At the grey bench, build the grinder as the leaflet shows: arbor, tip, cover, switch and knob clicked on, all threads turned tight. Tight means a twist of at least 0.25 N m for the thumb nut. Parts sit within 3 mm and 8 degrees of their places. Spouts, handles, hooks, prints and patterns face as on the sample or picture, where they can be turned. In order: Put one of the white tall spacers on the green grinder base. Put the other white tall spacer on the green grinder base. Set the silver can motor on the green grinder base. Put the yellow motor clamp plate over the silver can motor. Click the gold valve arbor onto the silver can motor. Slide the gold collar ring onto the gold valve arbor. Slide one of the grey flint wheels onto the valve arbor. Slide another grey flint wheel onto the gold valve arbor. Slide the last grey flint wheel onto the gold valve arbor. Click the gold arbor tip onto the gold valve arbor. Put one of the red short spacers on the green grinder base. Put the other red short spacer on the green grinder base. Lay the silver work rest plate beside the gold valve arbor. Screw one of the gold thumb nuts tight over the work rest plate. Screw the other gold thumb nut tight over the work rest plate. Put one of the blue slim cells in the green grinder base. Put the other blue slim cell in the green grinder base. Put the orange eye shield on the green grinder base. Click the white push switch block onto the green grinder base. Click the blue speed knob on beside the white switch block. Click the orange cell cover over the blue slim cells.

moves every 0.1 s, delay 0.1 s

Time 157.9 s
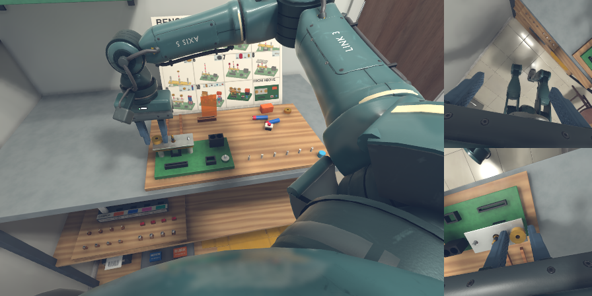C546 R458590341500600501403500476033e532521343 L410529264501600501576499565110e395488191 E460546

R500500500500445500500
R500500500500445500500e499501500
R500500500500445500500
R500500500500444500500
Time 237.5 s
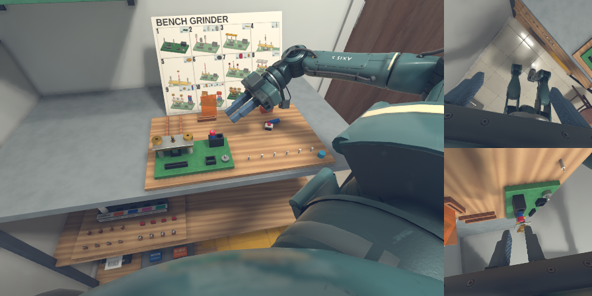C546 R506585359425557467540500408023e596540322 L410529264501600500576499565110e395488191 E460546

R522503513508500482500
R522503513508500482500
R521503513507500483500
R521504512507500483500
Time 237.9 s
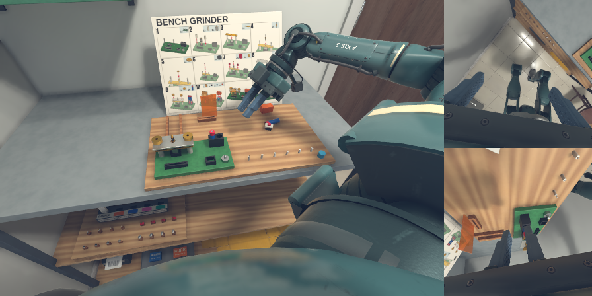C546 R516586365444579475540499408023e596539322 L410529264501600500576499565110e395488191 E460546

R521505512508500482500
R521505512508500482500
R522505513508500482500
R522506513508500482500
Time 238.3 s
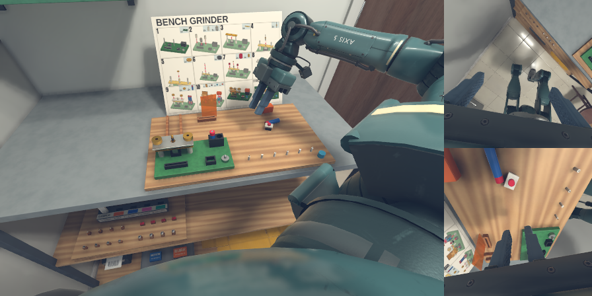C546 R525587370466593485539499408023e595539323 L410529264501600501576499565110e395488191 E460546

R521507512507500482500
R520508512507501482500
R520509512508501482500
R520511511508500483500
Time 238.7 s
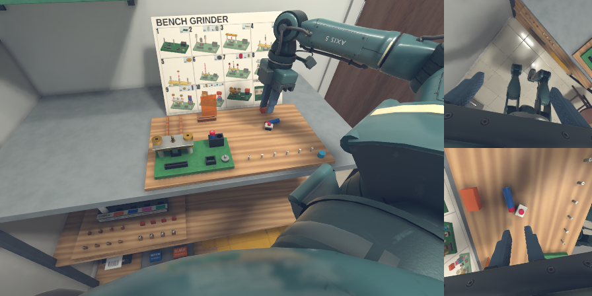C546 R534590376492600495538499408023e593538325 L410529264501600501576499565110e395488191 E460546

R520512511508500483500
R517514510508500483500e493497506 Le500500499
R513515508507500484500
R509514505506500487500
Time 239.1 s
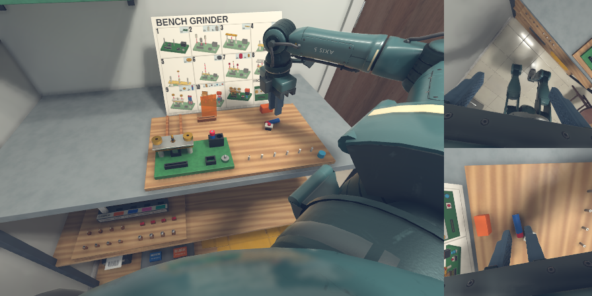C546 R543595380518598507538500407023e590538327 L410529264501600501576499565110e395488191 E460546

R505512502504500491500
R502508501502500495500
R500505500
hold
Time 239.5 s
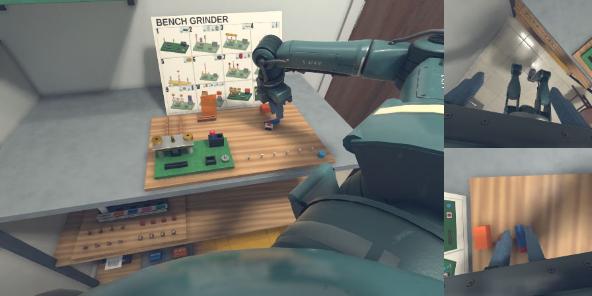C546 R545600382532594513538500407023e587537330 L410529264501600500576499565110e395488191 E460546

hold
hold
R500505500
R500510500
R500512500
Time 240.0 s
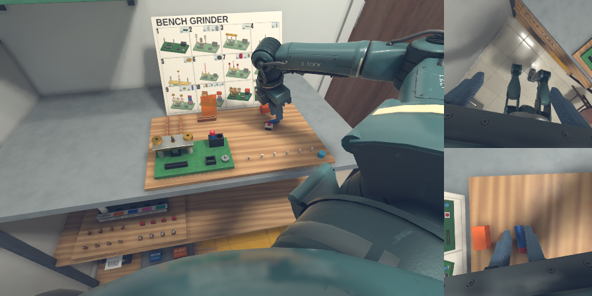C546 R545602382532594513538500407023e587538330 L410529264501600501576499565110e395488191 E460546

R500511499500501500500
R500508499
R500504500
hold
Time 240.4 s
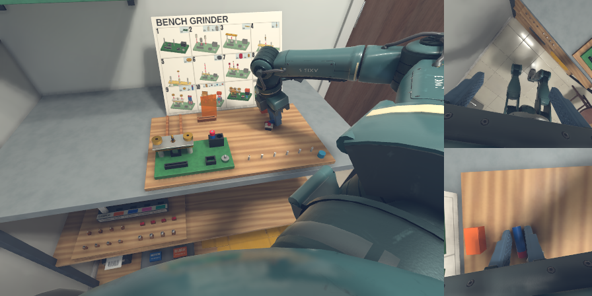C546 R545606381533594513537500407023e586538330 L410529264501600500576499565110e395488191 E460546

hold
R500500500500500501477
hold
hold
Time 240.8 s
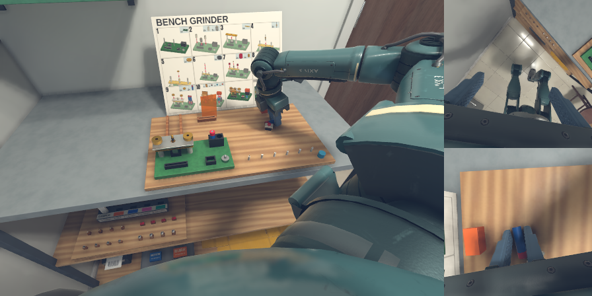C546 R545607382532594513537500407017e587538330 L410529264501600501576499565110e395488191 E460546

R500500500
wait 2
R503500501
R506499502
R510498504
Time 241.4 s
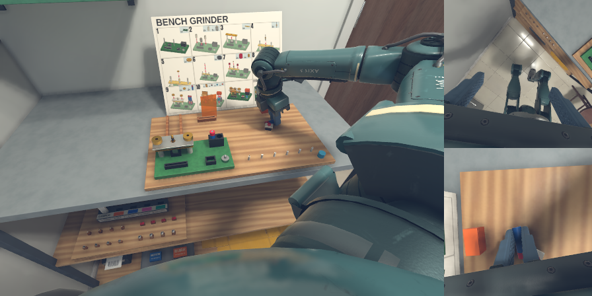C546 R546607382532594513537500407013e587538330 L410529264501600501576499565110e395488191 E460546

R512498505
R513500506
R512501505
R509501503
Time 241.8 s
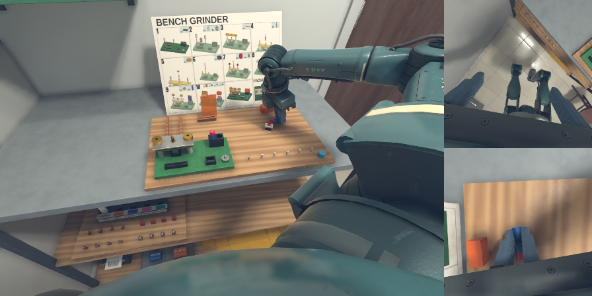C546 R551606384532594513537500407013e589539328 L410529264501600501576499565110e395488191 E460546

R505501502500500499511
hold
hold
hold
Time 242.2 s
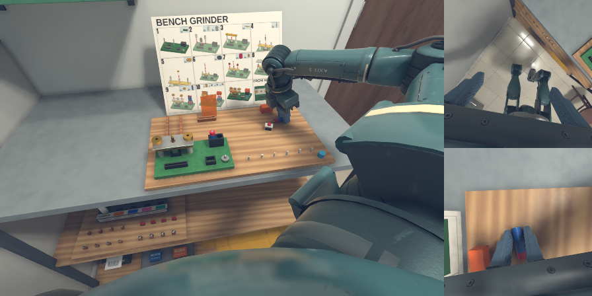C546 R553606385532594513537500407024e590539328 L410529264501600501576499565110e395488191 E460546

hold
R497499499
R494498497
R489497496
R486498495
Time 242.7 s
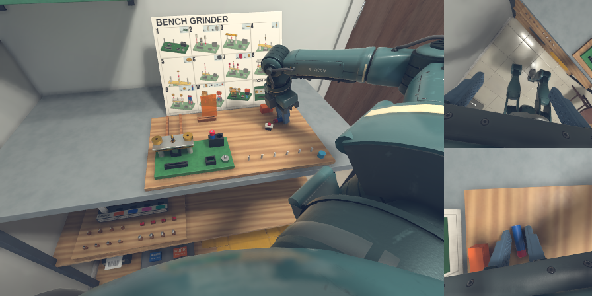C546 R552606384533594513537500407024e589539328 L410529264501600500576499565110e395488191 E460546

R486499495
R490500495
R495500497
R498500499
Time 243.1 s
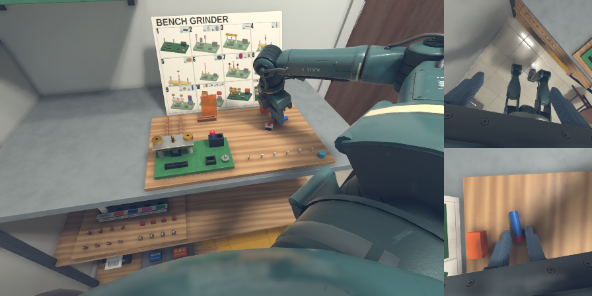C546 R547606382532594513537500407024e587539330 L410529264501600500576499565110e395488191 E460546

hold
hold
R499500501
R498500501500501500500
R498502500
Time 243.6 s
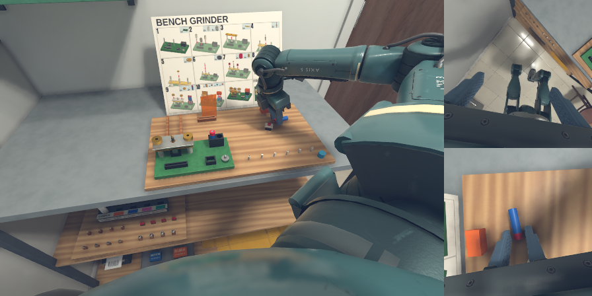C546 R546605382532594513537500407024e587539330 L410529264501600501576499565110e395488191 E460546

R500504500
hold
hold
R500500500500500500476
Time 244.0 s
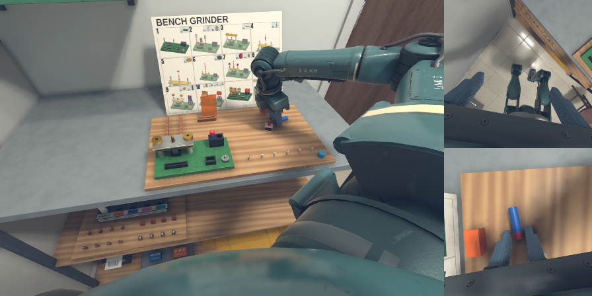C546 R546607382533594513536500407024e586539330 L410529264501600501576499565110e395488191 E460546

hold
hold
hold
hold
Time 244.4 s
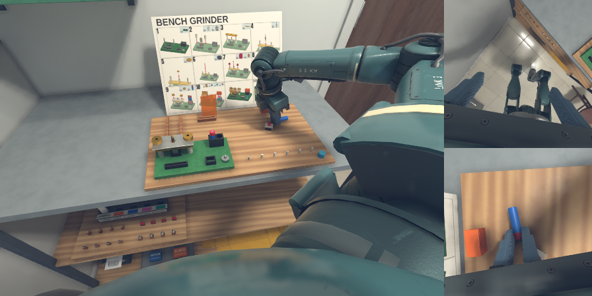C546 R546607382533594513536500407014e586539330 L410529264501600500576499565110e395488191 E460546

hold
R500496500
R500493500500500501500
R499490500499500504500
R498487499498500507500
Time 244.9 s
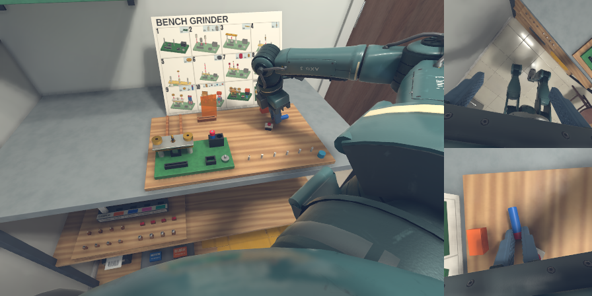C546 R546605382531594512536500407013e587538330 L410529264501600500576499565110e395488191 E460546

R494483497497501512500
R490479494496501516500
R486479491495501518500
R483481489495501518500
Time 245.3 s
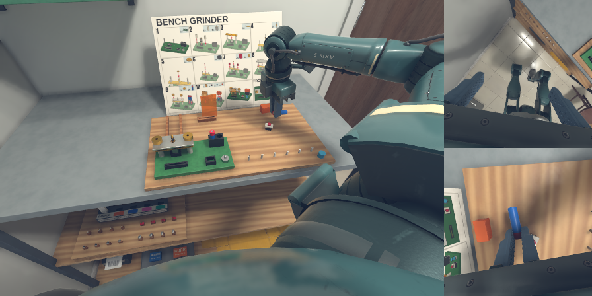C546 R542597380512599507535503406013e591538326 L410529264501600500576499565110e395488191 E460546

R481484488495501518500
R479486488494501518500
R478487487494501518500
R478488487494501519500
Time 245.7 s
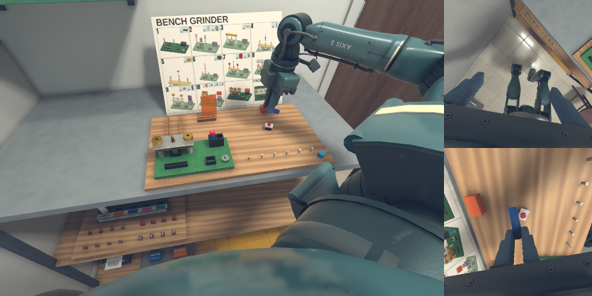C546 R534590375485599499533504406013e595539323 L410529264501600500576499565110e395488191 E460546

R478490486494501519500
R478491486494502519500
R477492486494501518500
R477493485494501518500
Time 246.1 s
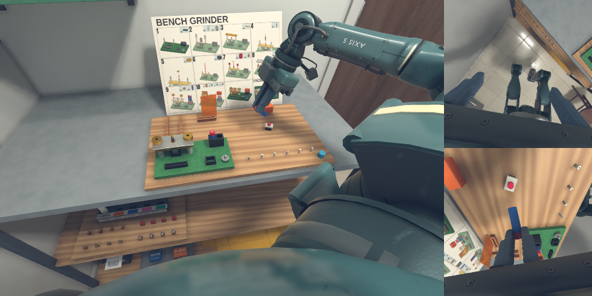C546 R524586369458590492529505404013e599539319 L410529264501600500576499565110e395488191 E460546

R477494485494501518500
R476494485494501519500
R477495486494501519500e505506494 Le500500499
R477496486494501518500
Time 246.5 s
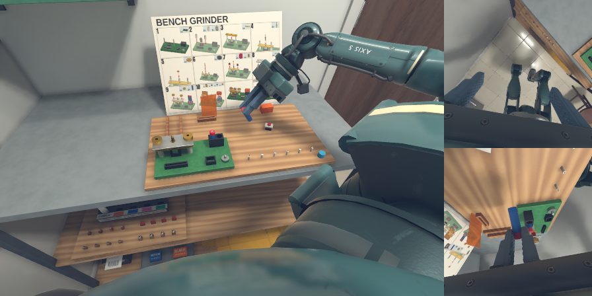C546 R514583363435575485527504404013e601540316 L410529264501600501576499565110e395488191 E460546

R476496486494501518500
R476498485494501518500
R477499485494500518500
R479501486494500517500
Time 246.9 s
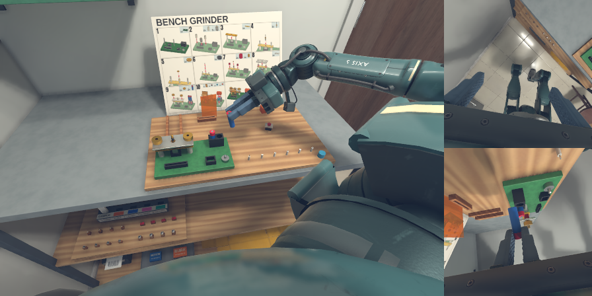C546 R503582356417553481525503403013e602542315 L410529264501600501576499565110e395488191 E460546

R484504490495500514500
R491506494497500509500
R496505498498500505500
R498504499
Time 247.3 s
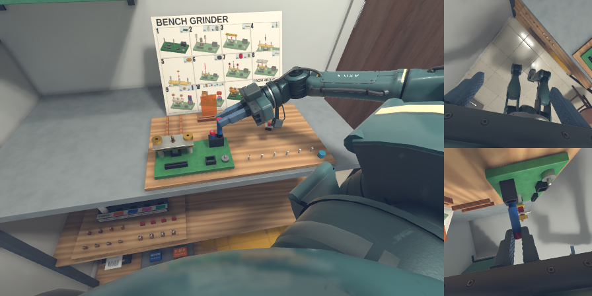C546 R497584353409536478524502403013e601542316 L410529264501600501576499565110e395488191 E460546

R500503500
R501502500
hold
hold
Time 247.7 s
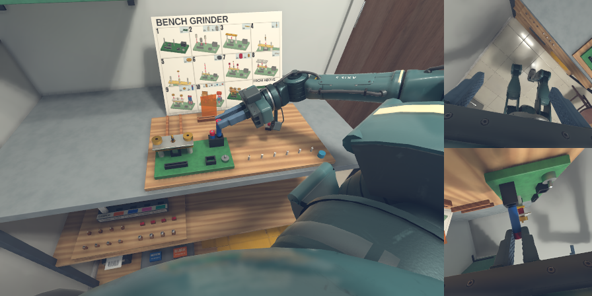C546 R497585352409535478524501403013e600542317 L410529264501600501576499565110e395488191 E460546

R500500500
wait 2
R500503500
R500506500
R500505500
hold
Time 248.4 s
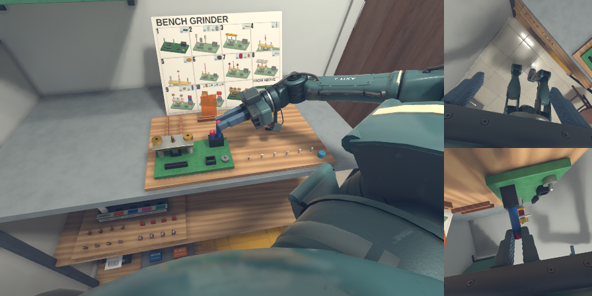C546 R497586353409535478524501403013e600542317 L410529264501600501576499565110e395488191 E460546

hold
R501503500
R502503500
hold
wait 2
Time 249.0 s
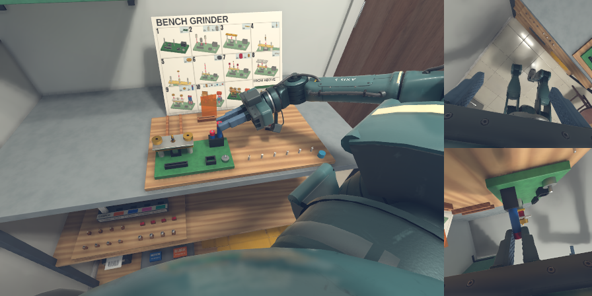C546 R498587352409535477524501403013e600542317 L410529264501600500576499565110e395488191 E460546

hold
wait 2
R500506500
R500512500
R499515500
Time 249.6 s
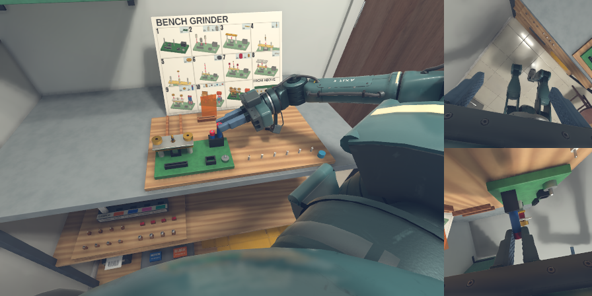C546 R498589353409535478524501403013e600542318 L410529264501600501576499565110e395488191 E460546

R499515500
R500510500500501499500
R500505501500501500510
hold
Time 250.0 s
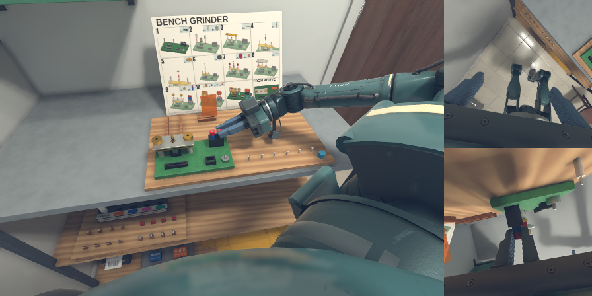C546 R497594352409536478524501403014e598542319 L410529264501600500576499565110e395488191 E460546

hold
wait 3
R500496500
R500491500
R500485500
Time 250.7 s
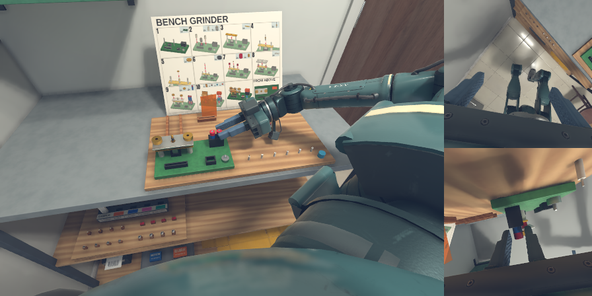C546 R497593353409535478524501403023e598542319 L410529264501600500576499565110e395488191 E460546

R500482500501500499500
R499483503502499495500
R498488506502499490496
R497491511503500486500
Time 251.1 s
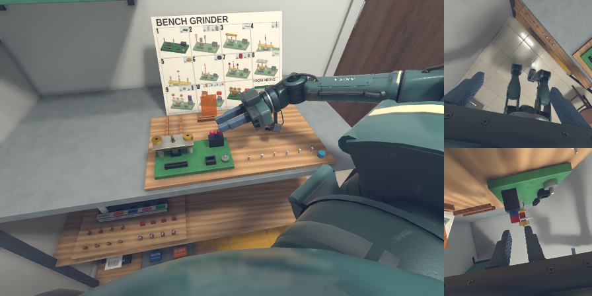C546 R497586353410538478524502403023e600542317 L410529264501600501576499565110e395488191 E460546

R497493515505500484500
R496494519506499483500
R496495520505499483500
R495496520505500483500
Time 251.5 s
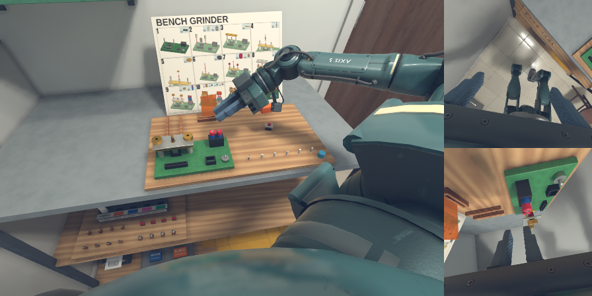C546 R496583359422559481525502403019e596540322 L410529264501600501576499565110e395488191 E460546

R495497519505500483500
R496498519505500483500
R496498520505500483500
R496499520505499482500
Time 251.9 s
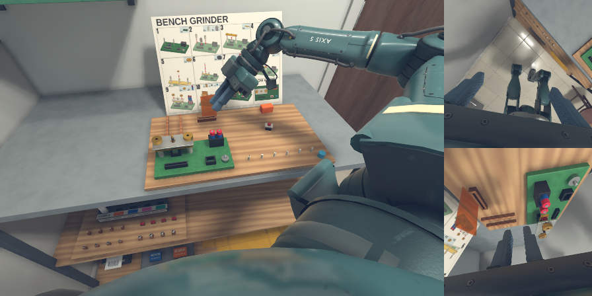C546 R494581368439578485526503404019e587536330 L410529264501600501576499565110e395488191 E460546

R496499520505499482500
R496500520505500483500e469484515
R496500520505500483500e466482514
R496501520505499483500
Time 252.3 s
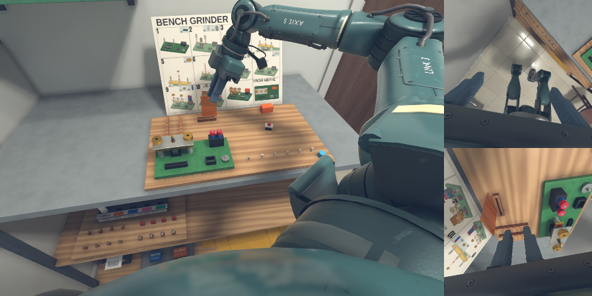C546 R492581376462592491527502404019e574530337 L410529264501600500576499565110e395488191 E460546

R495502519504499483500
R496503519504499483500
R496504517505499484500
R497505512504500488500
